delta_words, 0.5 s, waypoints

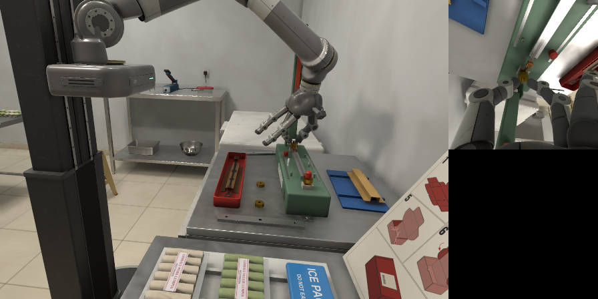R 251 255 923, -8 95 30, -97 0 -26, 14, tips 0 -20 176, 30 119 162, 0 17 178, -30 124 156. Base. Camera 366, 1 32 95, 100 -3 0

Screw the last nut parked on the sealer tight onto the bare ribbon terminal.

R down 9 ccw 17 close 1t500500500i500506494m500500500 B500500500
